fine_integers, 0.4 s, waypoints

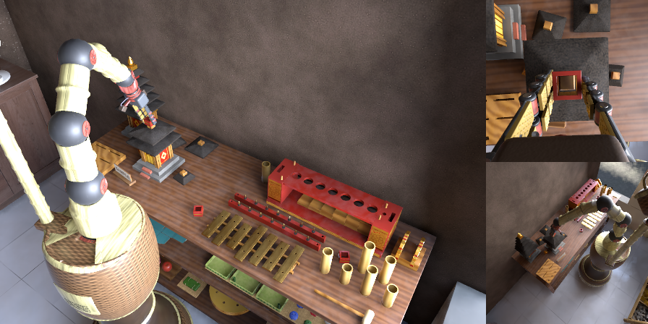R 616 148 293, 29 -7 -95, -21 -98 0, 39. Base. Camera -657 -854 1422, 68 29 -67, 37 -93 -2
61559,14786,29336,30517,-3234,4706,3881,0,0,0

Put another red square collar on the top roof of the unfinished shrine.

61559,14786,29136,30604,-3089,4676,3047,62,-73,-1
